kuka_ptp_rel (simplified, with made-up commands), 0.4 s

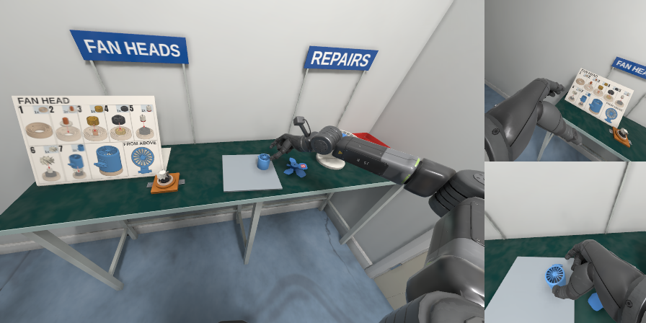R joints 93 80 -88 98 -103 34 -111, 584 -398 90, 32 56 -76, 87 -50 0, 43, tips 15 7 124, 15 86 125, 6 44 74, -10 40 66, -22 39 59. L joints 14 49 62 125 82 -89 56, 379 436 285, 58 -64 -50, -80 -56 -22, 96, tips 15 12 123, 21 -106 124, 4 -106 125, -13 -107 122, -28 -104 102. Torso joints 188. Base. Head -25 32. Camera 152 -38 481, 68 -35 -64, -41 -91 6

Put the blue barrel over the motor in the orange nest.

R: PTP_REL {A1 -0.77, A2 -1.12, A3 -0.29, A4 0.06, A5 -2.38, A6 -0.68, A7 2.48}
R: GRIP(42.2)
